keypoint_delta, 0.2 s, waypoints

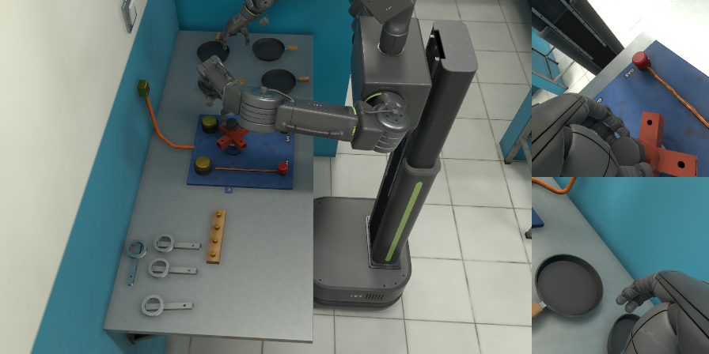R -106 1162 1443, 0 100 0, -98 0 -21, 68, tips 13 -1 105, 20 80 105, 5 80 105, -8 34 55, -18 33 50. L -105 1153 1058, -27 96 1, -96 -27 5, 31, tips 22 -18 104, 20 -63 105, 4 -61 106, -8 -36 47, -18 -35 42. Base. Camera 1279, 0 81 59, 100 0 0

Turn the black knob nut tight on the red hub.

R500500500495500499504501501t500500500i500500500m500500500r500500500l500500500 L500500500477493501522505499t492515500i500487500m502484498r500501504l500500502 B500500500
